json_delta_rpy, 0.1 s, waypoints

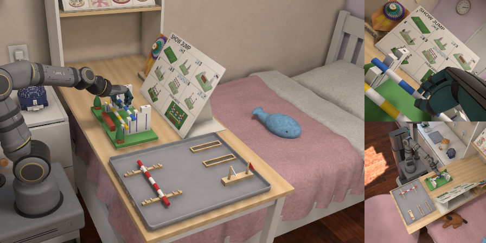R 423 190 93, 28 13 -95, 96 -4 28, 7, tips 13 29 104, 20 48 106, 5 48 105. Base. Camera -56 -993 796, 46 73 -52, 87 -49 7

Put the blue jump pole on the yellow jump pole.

{"arm": {"position": {"x": -1.1, "y": -0.2, "z": -8.1}, "grip": 0.00, "thumb": {"thumb_x": 2.2, "thumb_y": 12.0, "thumb_z": -4.0}, "index": {"index_x": -1.6, "index_y": -6.4, "index_z": -3.0}, "middle": {"middle_x": -0.8, "middle_y": -5.7, "middle_z": -2.8}}, "base": {"forward": 0.1, "left": -0.1, "turn_left": 0.0}}
